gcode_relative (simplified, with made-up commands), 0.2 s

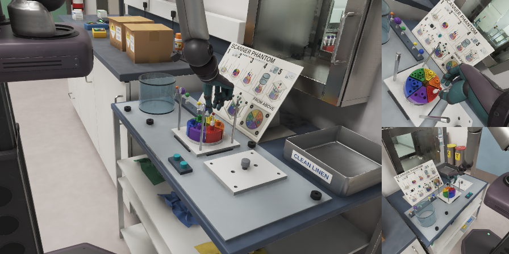R 521 1 927, 6 3 -100, 89 45 6, 19, tips 15 30 125, 23 64 125, 7 63 125, -10 41 65, -21 40 59. Base. Camera 48 -814 1317, 39 81 -44, 91 -41 6

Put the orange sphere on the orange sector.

G91 G1 X3.7 Y28.7 Z30.9 A-1.0 B-0.6 C-1.5 S18.8
M100 (ring) 0.0 -1.2 0.1
